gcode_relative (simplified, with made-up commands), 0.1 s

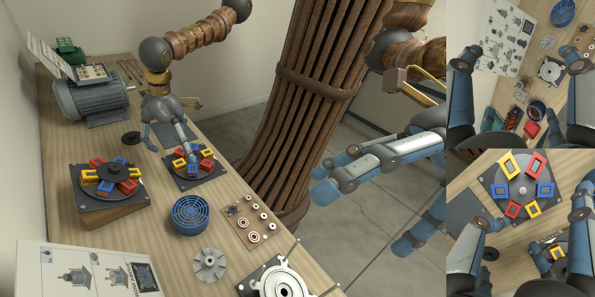R 627 -96 111, 1 1 -100, 100 10 1, 69, tips 0 -45 183, 136 0 166, 0 44 183, -137 0 165. L 634 455 355, 61 -17 -77, -50 -84 -20, 195, tips 0 110 179, 110 0 179, 0 -110 179, -110 0 179. Base. Camera 877 418 590, -53 -52 -67, -75 66 8

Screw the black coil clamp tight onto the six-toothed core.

T1 G91 G1 X0.0 Y0.0 Z0.0 A0.0 B0.0 C0.0 S178.8
T1 M100 (thumb) 0.0 -14.7 -3.1
T1 M100 (index) -6.8 0.0 2.9
T1 M100 (middle) 0.0 14.0 -3.6
T1 M100 (ring) 4.3 0.0 2.0
